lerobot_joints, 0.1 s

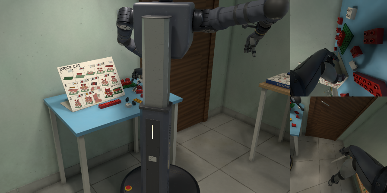R joints 66 128 -79 131 111 -40 -26, 291 -451 373, 0 0 -100, 94 34 0, 96, tips 15 -12 123, 21 106 124, 4 106 125, -13 107 122, -28 104 102. L joints 59 27 -107 72 54 -108 106, 407 317 69, -64 33 -69, -46 -89 0, 31, tips 15 -15 125, 15 -79 126, 7 -44 74, -10 -40 66, -22 -39 60. Torso joints 830. Base. Camera -1300 -342 722, 87 30 -39, 32 -95 -1
{"right_j1.pos": 66.3, "right_j2.pos": 128.4, "right_j3.pos": -79.4, "right_j4.pos": 130.8, "right_j5.pos": 111.4, "right_j6.pos": -39.7, "right_j7.pos": -25.8, "right_grip.pos": 100, "right_thumb_x.pos": 15.0, "right_thumb_y.pos": -12.1, "right_thumb_z.pos": 123.1, "right_index_x.pos": 21.1, "right_index_y.pos": 105.7, "right_index_z.pos": 124.2, "right_middle_x.pos": 4.0, "right_middle_y.pos": 106.3, "right_middle_z.pos": 125.3, "right_ring_x.pos": -12.5, "right_ring_y.pos": 106.7, "right_ring_z.pos": 121.6, "right_little_x.pos": -28.1, "right_little_y.pos": 104.4, "right_little_z.pos": 102.2, "left_j1.pos": 58.5, "left_j2.pos": 27.0, "left_j3.pos": -107.4, "left_j4.pos": 72.1, "left_j5.pos": 53.6, "left_j6.pos": -107.6, "left_j7.pos": 105.8, "left_grip.pos": 32, "left_thumb_x.pos": 14.9, "left_thumb_y.pos": -15.2, "left_thumb_z.pos": 124.5, "left_index_x.pos": 15.0, "left_index_y.pos": -78.5, "left_index_z.pos": 125.8, "left_middle_x.pos": 6.5, "left_middle_y.pos": -43.8, "left_middle_z.pos": 74.5, "left_ring_x.pos": -9.9, "left_ring_y.pos": -40.1, "left_ring_z.pos": 65.9, "left_little_x.pos": -21.5, "left_little_y.pos": -39.3, "left_little_z.pos": 59.7, "t1.pos": 830.4, "forward.pos": 0.0, "left.pos": 0.0, "turn_left.pos": 0.0}

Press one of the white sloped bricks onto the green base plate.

{"right_j1.pos": 66.4, "right_j2.pos": 128.5, "right_j3.pos": -79.2, "right_j4.pos": 130.9, "right_j5.pos": 111.5, "right_j6.pos": -39.9, "right_j7.pos": -25.8, "right_grip.pos": 100, "right_thumb_x.pos": 14.9, "right_thumb_y.pos": -12.0, "right_thumb_z.pos": 123.1, "right_index_x.pos": 21.1, "right_index_y.pos": 105.6, "right_index_z.pos": 124.3, "right_middle_x.pos": 3.9, "right_middle_y.pos": 106.3, "right_middle_z.pos": 125.3, "right_ring_x.pos": -12.6, "right_ring_y.pos": 106.7, "right_ring_z.pos": 121.6, "right_little_x.pos": -28.2, "right_little_y.pos": 104.3, "right_little_z.pos": 102.2, "left_j1.pos": 57.0, "left_j2.pos": 21.3, "left_j3.pos": -110.4, "left_j4.pos": 63.4, "left_j5.pos": 54.8, "left_j6.pos": -106.7, "left_j7.pos": 101.7, "left_grip.pos": 32, "left_thumb_x.pos": 14.9, "left_thumb_y.pos": -15.4, "left_thumb_z.pos": 124.5, "left_index_x.pos": 15.1, "left_index_y.pos": -78.5, "left_index_z.pos": 125.8, "left_middle_x.pos": 6.5, "left_middle_y.pos": -43.8, "left_middle_z.pos": 74.1, "left_ring_x.pos": -9.9, "left_ring_y.pos": -40.0, "left_ring_z.pos": 65.9, "left_little_x.pos": -21.3, "left_little_y.pos": -39.3, "left_little_z.pos": 59.6, "t1.pos": 829.7, "forward.pos": 0.0, "left.pos": 0.0, "turn_left.pos": 0.0}
